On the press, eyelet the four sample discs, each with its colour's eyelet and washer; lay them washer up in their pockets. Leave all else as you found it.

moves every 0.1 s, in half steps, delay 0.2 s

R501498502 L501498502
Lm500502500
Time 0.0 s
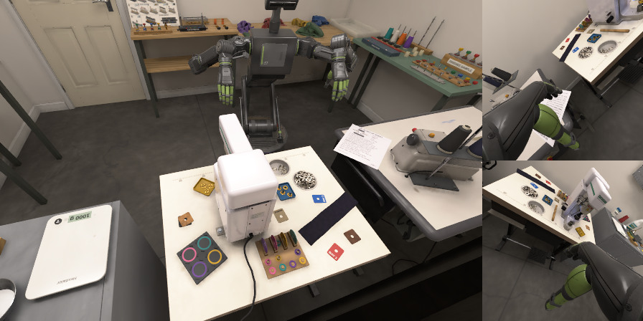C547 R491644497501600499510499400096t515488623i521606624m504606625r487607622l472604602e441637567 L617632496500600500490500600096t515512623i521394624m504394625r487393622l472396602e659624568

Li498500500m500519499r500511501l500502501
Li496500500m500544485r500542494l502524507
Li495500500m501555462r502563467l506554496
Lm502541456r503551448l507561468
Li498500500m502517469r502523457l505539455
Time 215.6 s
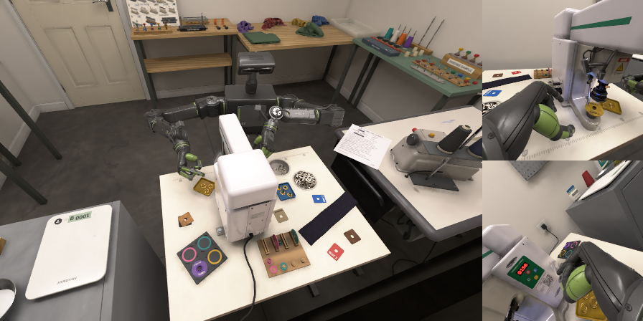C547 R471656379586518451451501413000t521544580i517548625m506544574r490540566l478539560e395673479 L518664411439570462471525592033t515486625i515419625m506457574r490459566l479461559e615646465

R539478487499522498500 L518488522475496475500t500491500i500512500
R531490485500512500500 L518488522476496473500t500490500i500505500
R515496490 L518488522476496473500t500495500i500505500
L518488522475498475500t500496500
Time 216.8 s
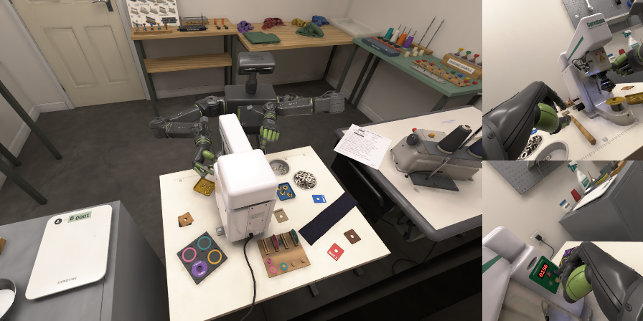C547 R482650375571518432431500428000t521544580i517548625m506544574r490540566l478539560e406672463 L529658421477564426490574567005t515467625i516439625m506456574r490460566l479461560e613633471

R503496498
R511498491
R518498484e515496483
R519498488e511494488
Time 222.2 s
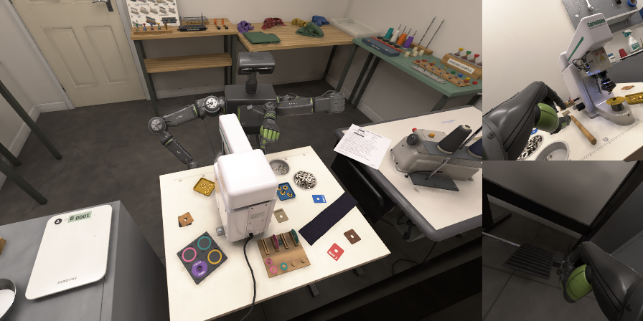C547 R463779427525597494518490402000t521544580i518548625m506544574r490540566l478539560e393690488 L529658421477564426490574567005t515467625i516439625m506457574r490460566l478461560e613633472

R542590484494492513500
R547588473496496509500e561570457
R549582465497498507500
R552576458
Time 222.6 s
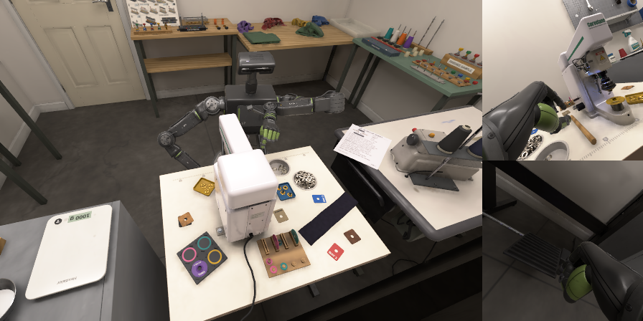C547 R472800424514599491526488404000t521544580i518548625m506544574r490540566l478539560e403706480 L529658421477564426490574567005t515467625i516439625m506457574r490460566l478461560e613633471

R549572458
R541566463
R528558473
R515550486e547532496
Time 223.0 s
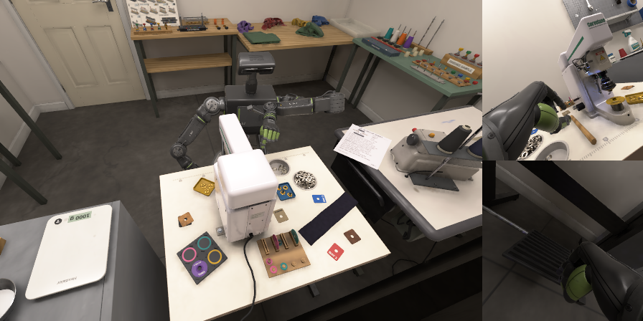C547 R483817416513599491527487405000t521544580i518548625m506544574r490540566l478539560e418720473 L529658421477564426490574567005t515467625i516439625m506457574r490460566l478461560e613633472

R506540494e535524499
R501526497e521518503
Re508508505
hold
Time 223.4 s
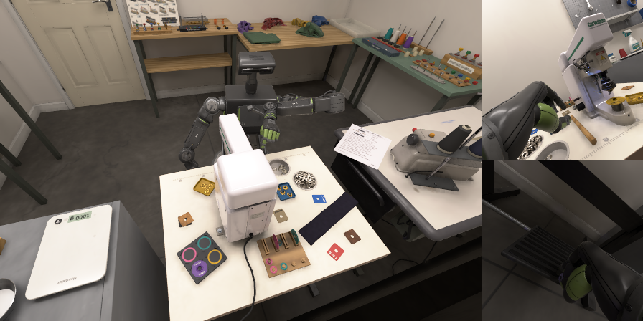C547 R486828413512599491527487405000t521544580i518548625m506544574r490540566l478539560e429728472 L529658421477564426490574567005t515467625i516439625m506457574r490460566l478461560e613633472

hold
R500498500501500502500
R500498500
hold
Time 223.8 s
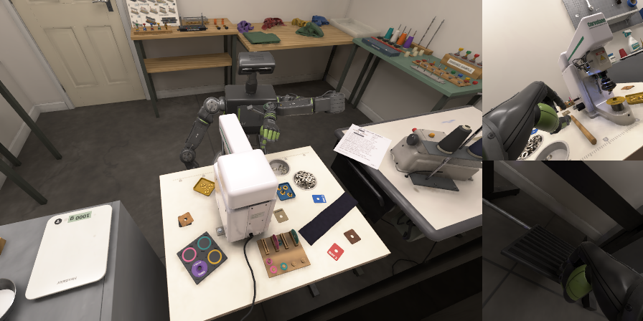C547 R486828413512599490527487404000t521544580i518548625m506544574r490540566l478539560e430729472 L529658421477564426490574567005t515467625i516439625m506457574r490460566l478461560e613633471

hold
hold
hold
R501498497
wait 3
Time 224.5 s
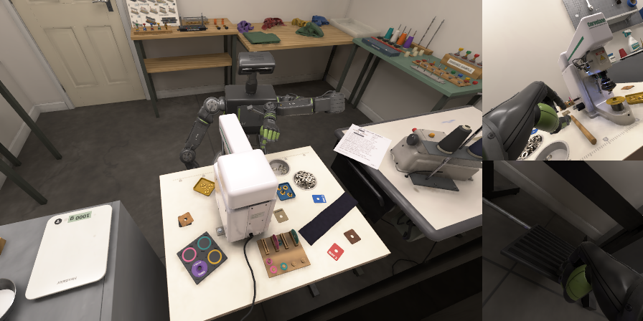C547 R486828412512599491527488404000t521544580i518548625m506544574r490540566l478539560e430729472 L529658421477564426490574567005t515467625i516439625m506457574r490460566l478461560e613633471

R500508500
R499518503
R500524504
R499524503
R498526504
